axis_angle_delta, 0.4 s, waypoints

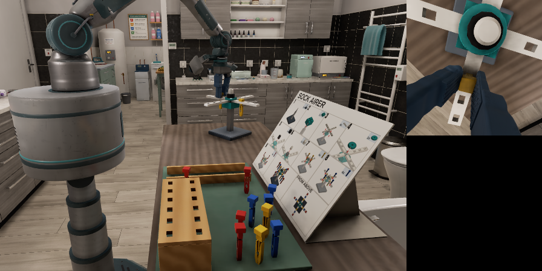R 653 82 184, -1 0 -100, -97 -26 1, 18. Base. Camera -20 -1060 413, 43 85 -31, 89 -46 -1

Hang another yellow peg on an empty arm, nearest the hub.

position: -0.1 -0.1 0.0; rotation: 0.03 -0.70 -0.72 0.1; gripper: 3.3
base: 0.0 0.0 0.0
